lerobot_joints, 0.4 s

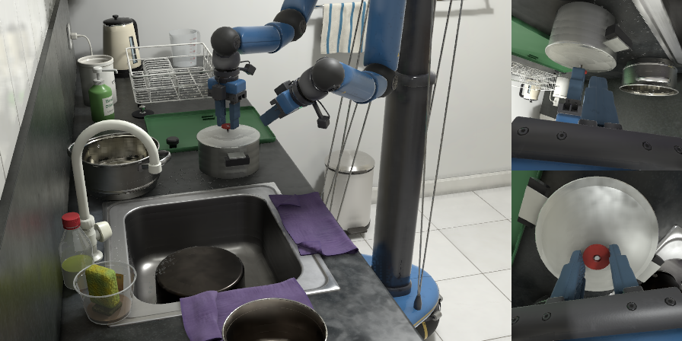R joints -42 38 62 0 -100 0, 505 169 1031, 0 0 -100, -67 74 0, 34. L joints 43 -2 116 53 -107 -73, 432 309 1085, 49 -59 -64, 76 65 0, 0. Torso joints 836. Base. Camera 806 1721 1630, -21 -88 -43, -97 24 -1
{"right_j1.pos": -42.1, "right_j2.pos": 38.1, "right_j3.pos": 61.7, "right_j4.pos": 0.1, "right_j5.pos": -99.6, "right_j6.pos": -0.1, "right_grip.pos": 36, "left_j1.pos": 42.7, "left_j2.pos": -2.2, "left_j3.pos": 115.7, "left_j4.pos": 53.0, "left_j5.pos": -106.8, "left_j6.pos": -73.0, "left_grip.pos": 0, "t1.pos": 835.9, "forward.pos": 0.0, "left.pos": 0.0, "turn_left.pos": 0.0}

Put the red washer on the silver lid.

{"right_j1.pos": -42.1, "right_j2.pos": 38.1, "right_j3.pos": 60.0, "right_j4.pos": 0.1, "right_j5.pos": -97.9, "right_j6.pos": -0.1, "right_grip.pos": 0, "left_j1.pos": 42.7, "left_j2.pos": -2.2, "left_j3.pos": 115.7, "left_j4.pos": 53.0, "left_j5.pos": -106.8, "left_j6.pos": -73.0, "left_grip.pos": 0, "t1.pos": 835.9, "forward.pos": -0.1, "left.pos": 0.0, "turn_left.pos": 0.0}
